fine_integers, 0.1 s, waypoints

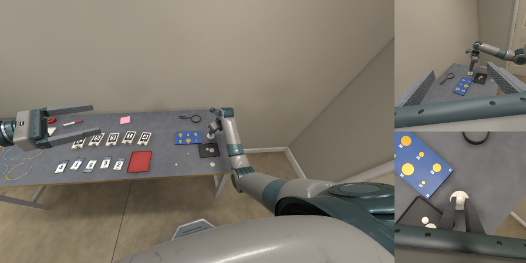R 683 -274 62, 31 13 -94, 37 -93 0, 20. L 543 256 469, 35 -90 -26, -93 -36 -3, 128. Camera 129 -18 797, 62 -16 -77, -25 -97 0
68323,-27371,6205,-29766,-5748,-5169,2009,54278,25621,46922,16890,-11940,13262,12800

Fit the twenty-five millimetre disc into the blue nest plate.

70587,-26417,4488,-30582,-5907,-1855,1951,54259,25620,46928,16890,-11952,13278,12800
